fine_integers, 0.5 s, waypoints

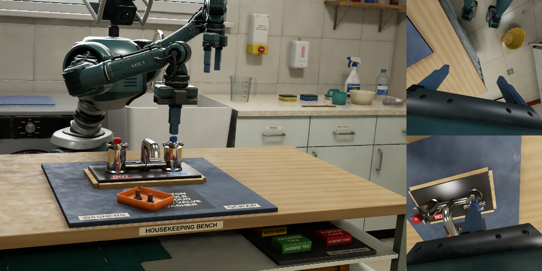R 468 -499 145, -1 0 -100, 77 64 0, 0. L 417 -9 277, 0 0 -100, 0 100 0, 110. Base. Camera 1015 -1974 458, -29 93 -20, 95 31 6
46771,-49898,14535,-13315,-28356,-18,0,41680,-866,27711,-25,31408,-12,11000,0,0,0

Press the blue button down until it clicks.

46771,-49898,12735,-13457,-28341,128,6,41684,-867,27708,-27,31407,-12,11000,12,-10,7
